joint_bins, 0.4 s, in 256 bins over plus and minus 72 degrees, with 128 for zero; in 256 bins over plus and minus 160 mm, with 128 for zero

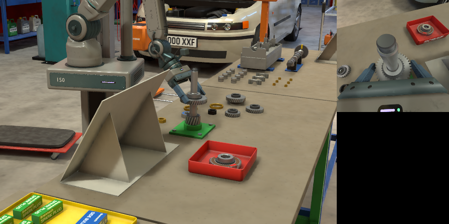R joints -73 38 -10 127 -7 -30 11, 298 492 933, 31 63 -71, 89 -45 0, 100. Torso joints 592. Base. Camera 2010 658 1420, -94 -14 -30, -15 99 1

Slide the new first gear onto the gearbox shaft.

129 140 129 126 130 119 127 197 128 128 128 128
